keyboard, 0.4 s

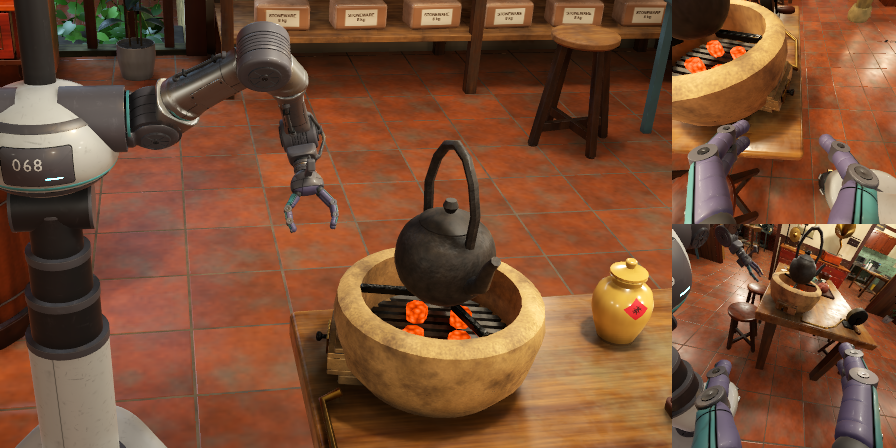R -490 645 1179, 92 39 11, 26 -35 -90, 83, tips 0 -50 96, 8 49 97, -8 49 97. L -7 764 1388, 18 64 -75, -98 8 -17, 57, tips 0 35 96, 8 -33 97, -8 -33 97. Camera 928, 2 48 88, 100 -4 0

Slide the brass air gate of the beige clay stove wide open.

L> a13 f60 s79 i1 q18 j14 x18 thumb 0 -7 0 index 0 6 0 middle 0 6 0
